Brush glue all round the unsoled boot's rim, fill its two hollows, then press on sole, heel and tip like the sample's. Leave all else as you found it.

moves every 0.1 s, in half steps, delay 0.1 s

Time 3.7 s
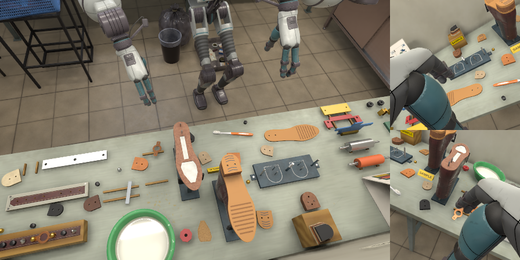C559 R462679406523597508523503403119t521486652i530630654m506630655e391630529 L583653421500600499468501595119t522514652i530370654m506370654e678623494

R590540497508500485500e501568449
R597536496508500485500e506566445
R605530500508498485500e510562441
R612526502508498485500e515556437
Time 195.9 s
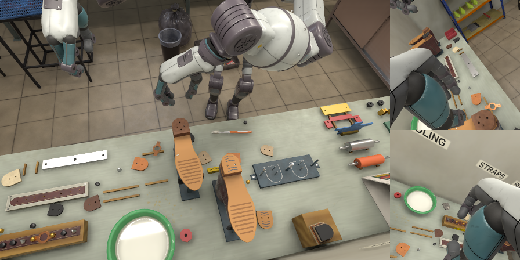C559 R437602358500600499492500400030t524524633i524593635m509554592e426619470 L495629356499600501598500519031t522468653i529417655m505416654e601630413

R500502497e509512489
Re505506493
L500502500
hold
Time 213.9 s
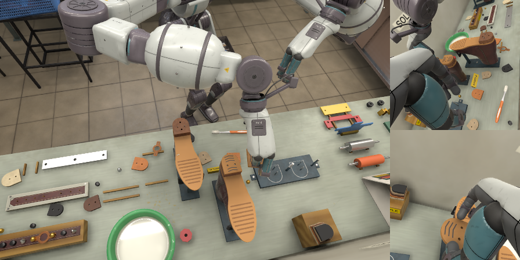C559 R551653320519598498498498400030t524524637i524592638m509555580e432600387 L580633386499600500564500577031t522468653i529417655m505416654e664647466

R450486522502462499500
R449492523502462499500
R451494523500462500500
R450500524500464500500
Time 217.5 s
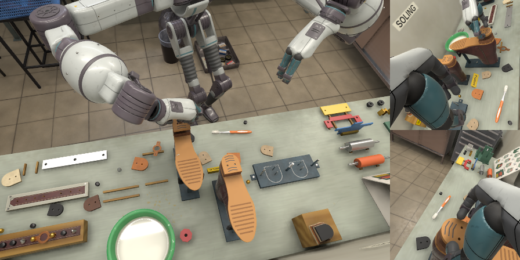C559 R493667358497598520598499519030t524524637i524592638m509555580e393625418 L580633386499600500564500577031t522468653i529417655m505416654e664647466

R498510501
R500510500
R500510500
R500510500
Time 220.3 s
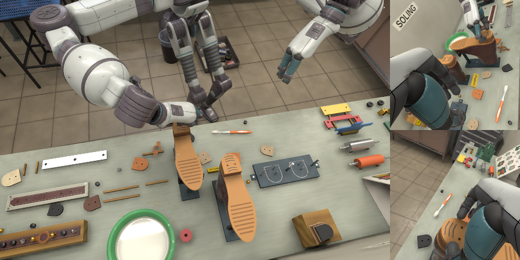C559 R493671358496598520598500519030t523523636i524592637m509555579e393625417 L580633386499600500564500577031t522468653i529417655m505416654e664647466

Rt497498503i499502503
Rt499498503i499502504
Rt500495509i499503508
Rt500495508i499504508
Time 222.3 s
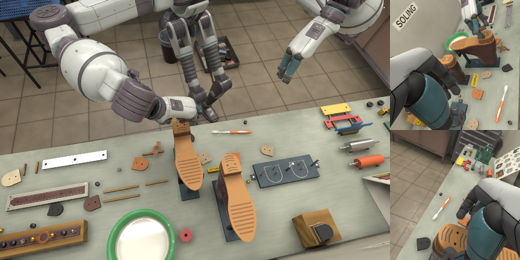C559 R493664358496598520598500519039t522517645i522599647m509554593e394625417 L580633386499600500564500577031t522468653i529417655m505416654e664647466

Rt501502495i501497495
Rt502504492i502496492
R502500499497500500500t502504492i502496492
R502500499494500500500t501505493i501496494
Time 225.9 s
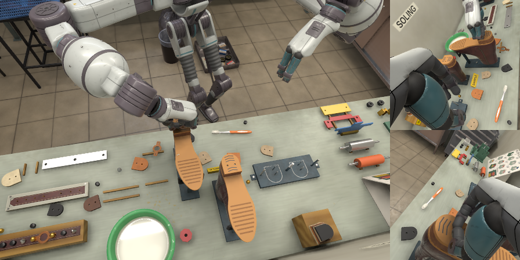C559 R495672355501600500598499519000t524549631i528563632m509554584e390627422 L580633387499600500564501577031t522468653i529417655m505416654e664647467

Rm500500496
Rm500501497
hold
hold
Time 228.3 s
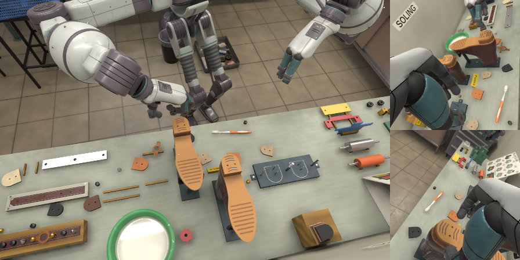C559 R486656358498600500598502519037t522519642i522598645m509555593e387627427 L580633386499600500564500577031t522468653i529417655m505416654e664647466

R460464518t502490503i500510502
R468472514t502493501e495512515
R477480509t501495500
R484486506t499497500
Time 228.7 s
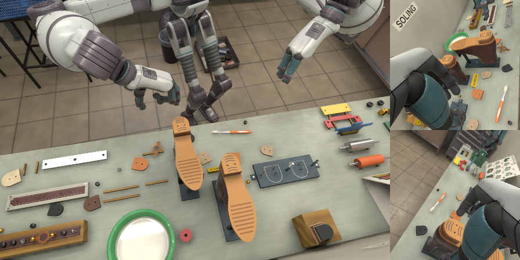C559 R476647362499600500598501518058t523505653i521612654m509555593e384629432 L580633386499600500564500577031t522468653i529417655m505416654e664647466

R491494502
hold
Rt499500500
hold
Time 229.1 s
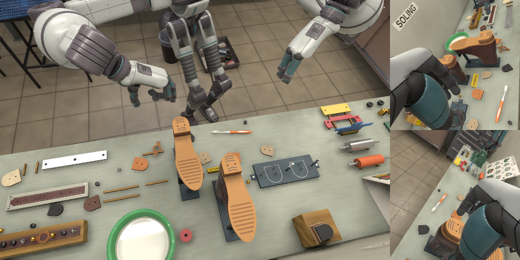C559 R474645363498600500598502518061t522502653i521613654m509555593e383630433 L580633386499600500564500577031t522468653i529417655m505416654e664647466

hold
hold
hold
hold
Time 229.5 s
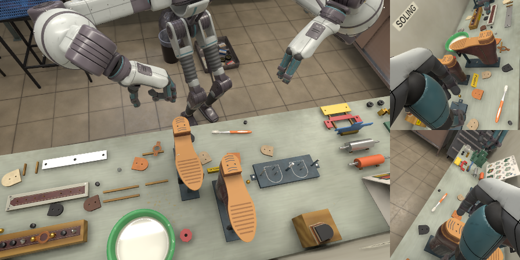C559 R474645363498600500598502518061t521502653i521613654m509555593e384630433 L580633386499600500564500577031t522468653i529417655m505416654e664647466

hold
hold
hold
hold
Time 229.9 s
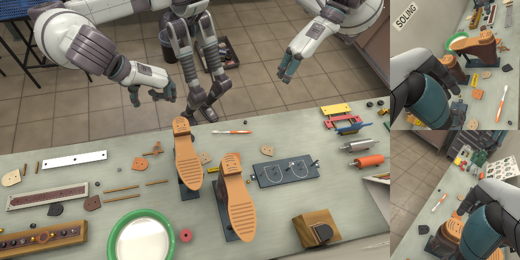C559 R474645363498600500598502518061t521503653i521613654m509555593e384630433 L580633386499600500564500577031t522468653i529417655m505416654e664647466

hold
hold
hold
hold
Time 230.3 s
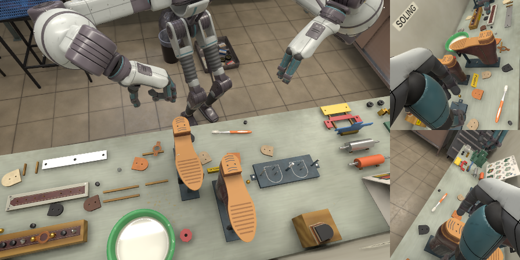C559 R474645363498600500598502518061t521503653i521613654m509555593e384630433 L580633386499600500564500577031t522468653i529417655m505416654e664647466

hold
hold
hold
hold
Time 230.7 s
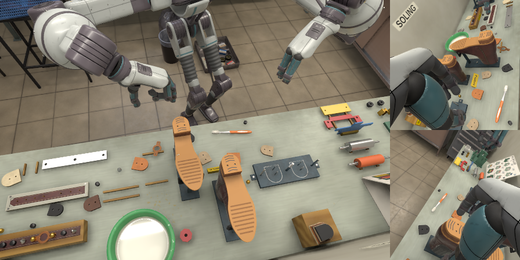C559 R474645363498600500598502518061t521503653i521613654m509555593e384630433 L580633386499600500564500577031t522468653i529417655m505416654e664647466

done
